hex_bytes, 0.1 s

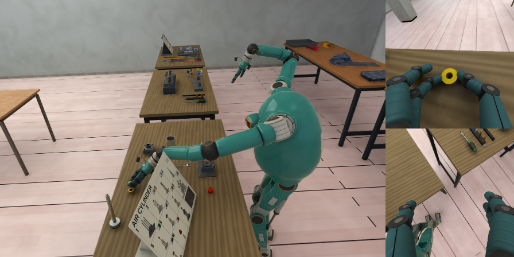R 298 596 1713, -37 91 21, 48 -1 88, 126, tips 0 -75 146, 12 74 147, -12 74 147. L -367 919 1008, -76 56 -32, -23 23 95, 36, tips 0 23 147, 12 -41 146, -12 -20 148. Base. Camera 940, -2 51 86, 100 3 0

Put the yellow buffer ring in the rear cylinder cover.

8008008008008008000008008008008008008008008008008357F17DA7EC807810D4C800800800800800800800800800800800800
